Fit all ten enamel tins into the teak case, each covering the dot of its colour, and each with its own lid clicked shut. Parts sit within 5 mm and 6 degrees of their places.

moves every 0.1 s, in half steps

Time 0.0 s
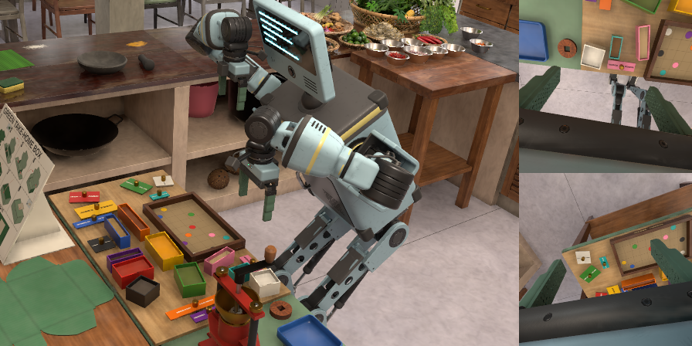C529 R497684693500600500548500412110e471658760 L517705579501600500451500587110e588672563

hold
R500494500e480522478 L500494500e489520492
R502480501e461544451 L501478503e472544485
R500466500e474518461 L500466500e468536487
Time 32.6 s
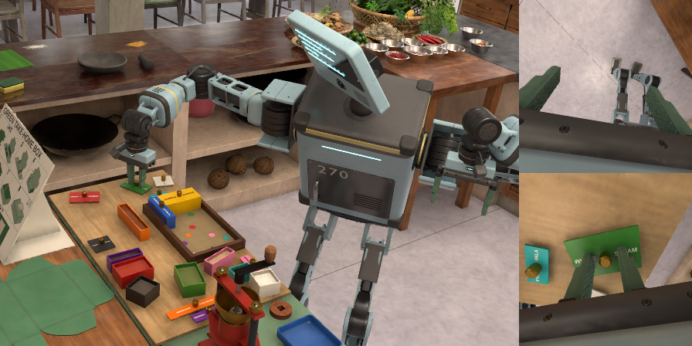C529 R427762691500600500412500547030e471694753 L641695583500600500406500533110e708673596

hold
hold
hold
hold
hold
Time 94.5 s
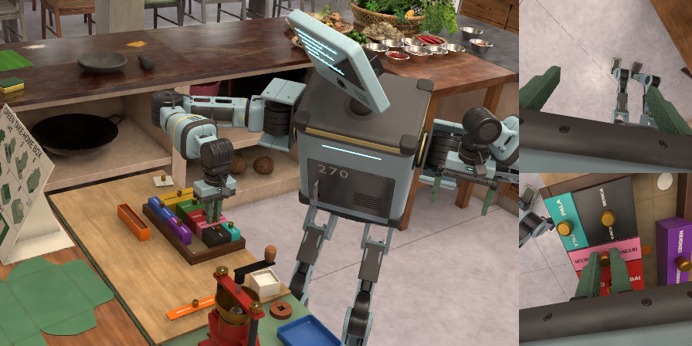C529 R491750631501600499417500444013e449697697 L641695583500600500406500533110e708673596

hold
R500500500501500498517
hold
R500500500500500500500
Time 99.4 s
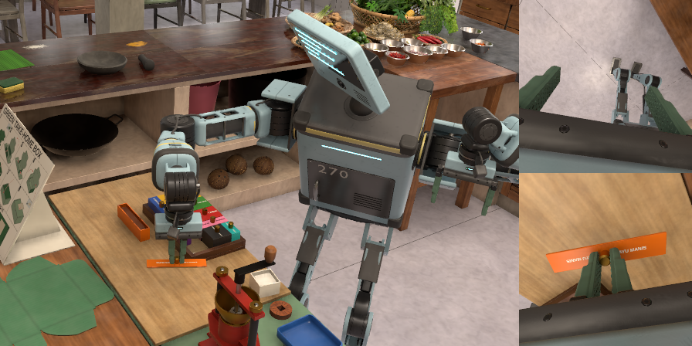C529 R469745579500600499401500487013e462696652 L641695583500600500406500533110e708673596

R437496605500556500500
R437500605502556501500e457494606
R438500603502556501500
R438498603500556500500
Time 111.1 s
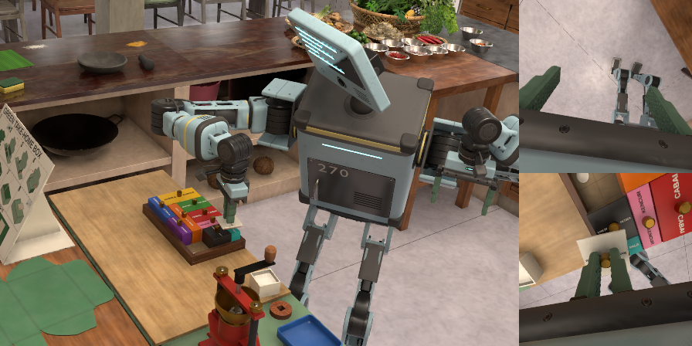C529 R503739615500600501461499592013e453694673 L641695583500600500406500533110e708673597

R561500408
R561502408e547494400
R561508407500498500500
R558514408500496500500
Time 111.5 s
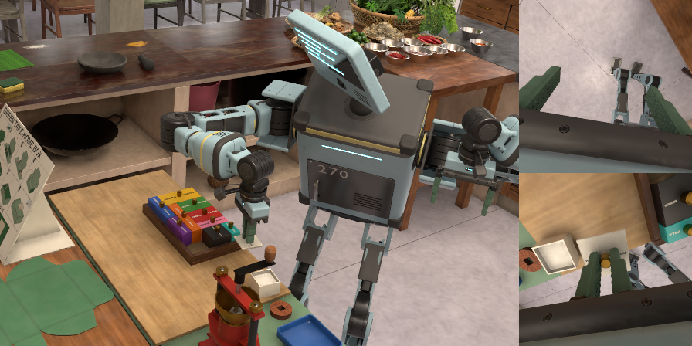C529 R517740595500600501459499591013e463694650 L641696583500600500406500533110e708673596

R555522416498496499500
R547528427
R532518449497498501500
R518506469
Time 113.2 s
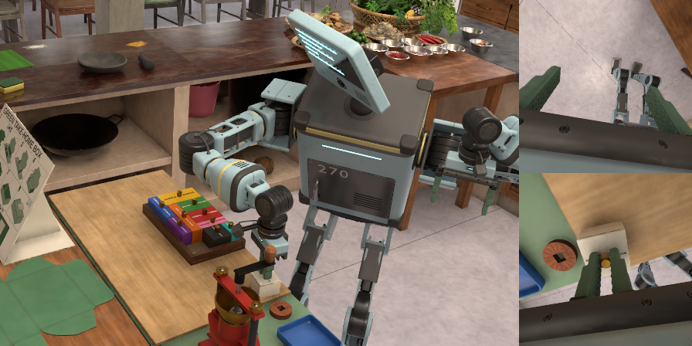C529 R527752577500600500456500590013e476700635 L641695583500600500406500533110e708673596

R499536502
hold
hold
R489518508
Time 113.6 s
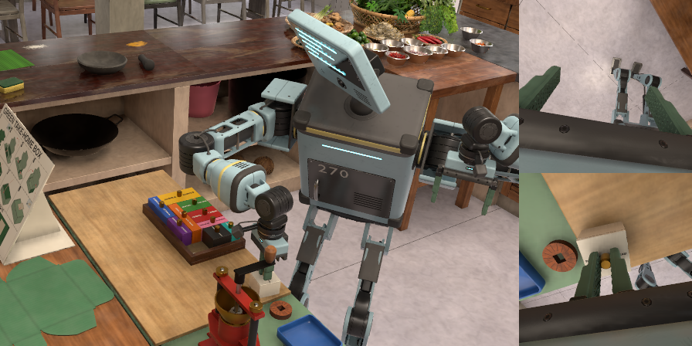C529 R527753577500600499456501590014e476700635 L641695583500600500406500533110e708673596

R479502516503498499500
R458472531502496501500
R440440544500494500500
R428420551500494500500e448456561
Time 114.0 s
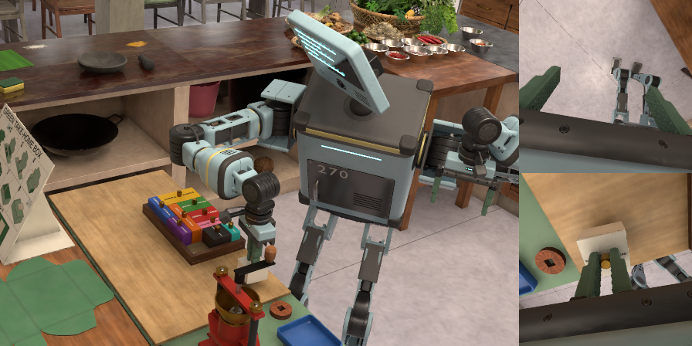C529 R517744585501600500453501588013e469697642 L640695583500600500406500533110e708673596

R420422559502492501500
R419436560502492501500
R416452561500492500500
R416474561500492500500
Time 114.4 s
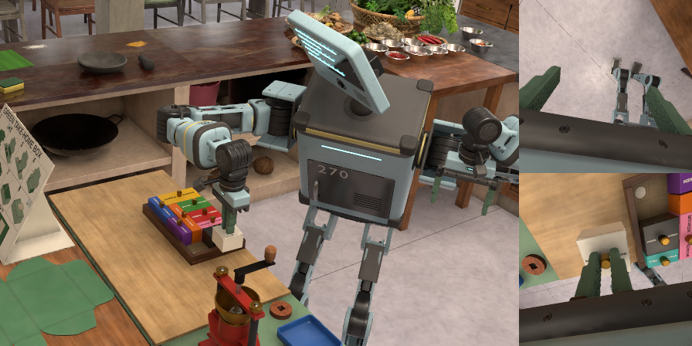C529 R499732598500600499448501585013e458691659 L641695583500600500406500533110e708673596

R416494561502492501500
R426510555502494501500
R437520547500494500500
R457518532
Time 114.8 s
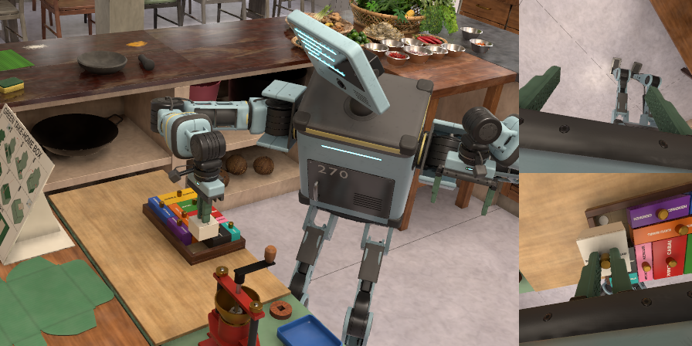C529 R485734608501600500444500583013e452693677 L641695583500600500406500533110e708673596

R475512519
R489506508
R496502503502500501500e500492500
hold
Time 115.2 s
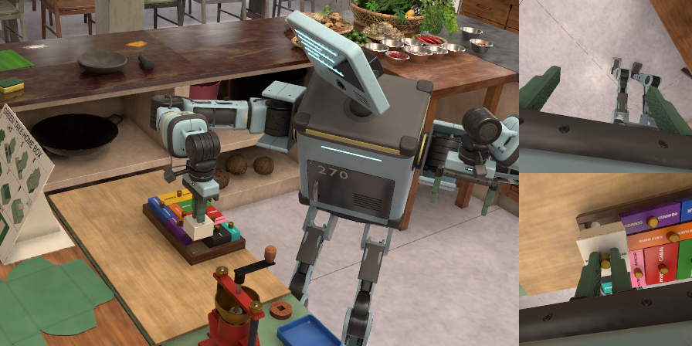C529 R482736611500600500444500583013e451693681 L641696583500600500406500533110e708674596

hold
R501504498500498500500
R501512498500496500500
R501516498
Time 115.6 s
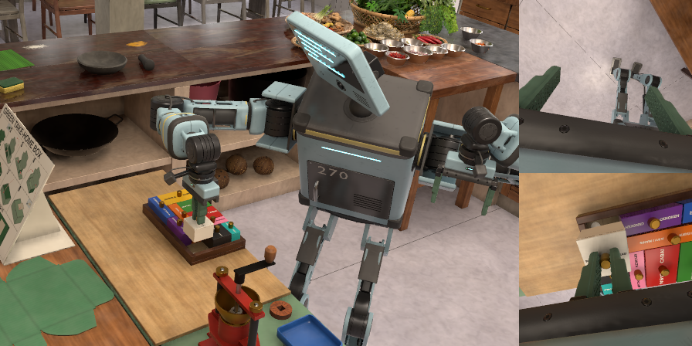C529 R482737611500600500442500582013e451693680 L641695583500600500406500533110e708674596

R500516500
R501522503
R501528503
R500530500
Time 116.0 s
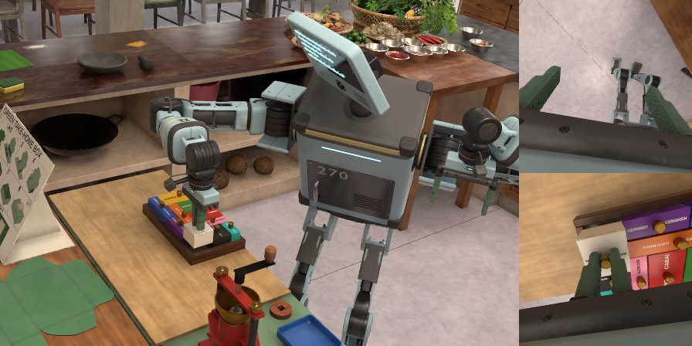C529 R482743611500600500442500582013e451695681 L641695583500600500406500533110e708674596

R500532500
R499530502
R500526500
R500518500
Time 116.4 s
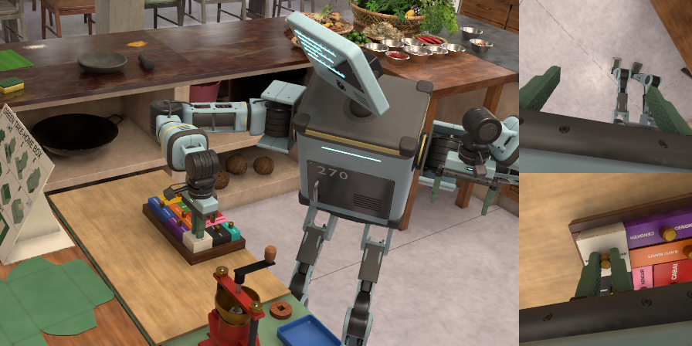C529 R482749611500600500442500582013e451697681 L641695583500600500406500533110e708674596

R500510500
R500504500
R500502500
hold
hold
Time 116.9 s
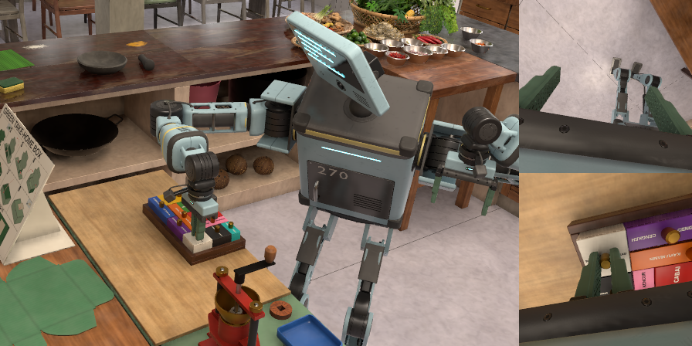C529 R482750611500600500442500582013e451698681 L641695583500600500406500533110e708674596

R500500500500500500517
hold
hold
hold
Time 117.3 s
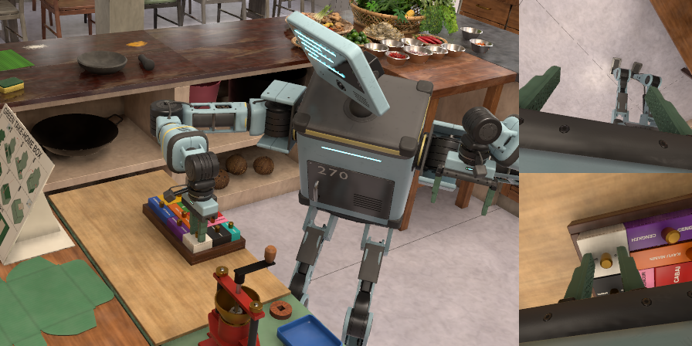C529 R482750611500600500442500582030e451698681 L641695583500600500406500533110e708674596

R500496500
R500478500
R495456502500500500540
R478430509500500500540
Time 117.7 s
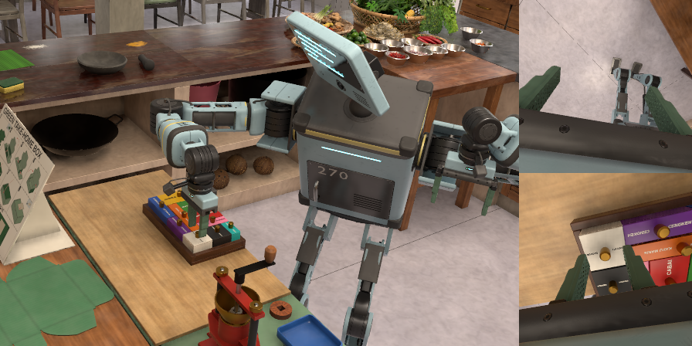C529 R481745611500600500442500582044e450696681 L641695583500600500406500533110e708674596

R460412518500500500540
R446404524500500500540e496468531
R440406526500500500537e497470530
R460424518e502476514
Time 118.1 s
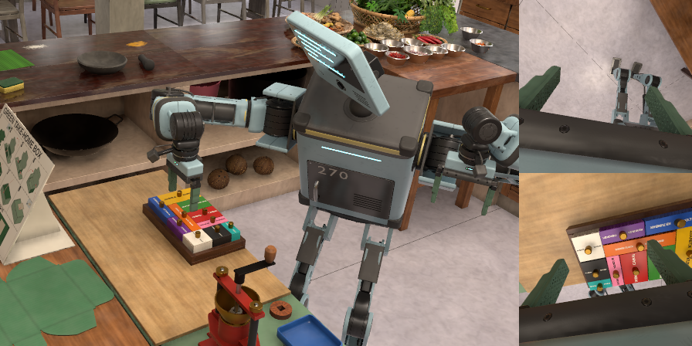C529 R469723617500600500442500582109e450690688 L641695583500600500406500533110e708674596

R485446508
R497472501
hold
R500500500
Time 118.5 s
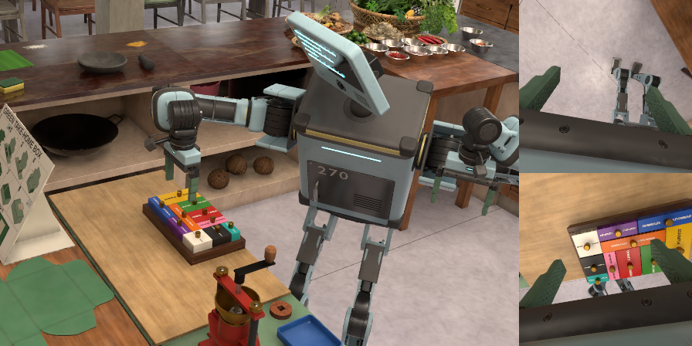C529 R468718617500600500442500582110e450688688 L641695583500600500406500533110e708674596

hold
hold
hold
hold
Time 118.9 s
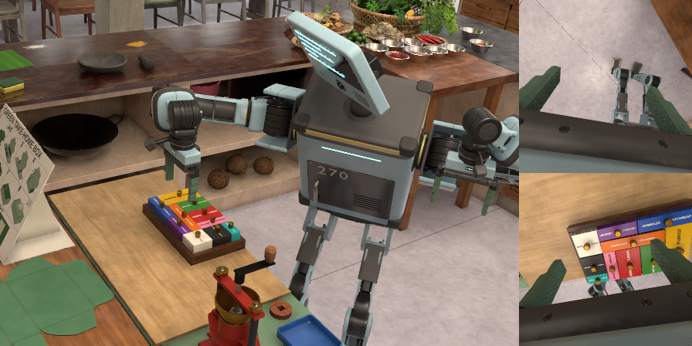C529 R468718617500600500442500582110e450688688 L641695583500600500406500533110e708674596

hold
hold
hold
hold
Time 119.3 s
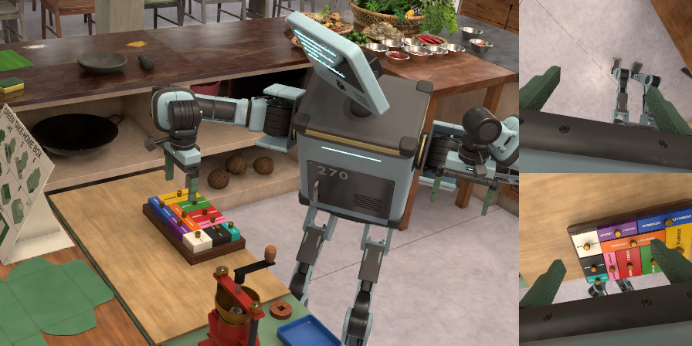C529 R468718617500600500442500582110e450688688 L641695583500600500406500533110e708674596

done
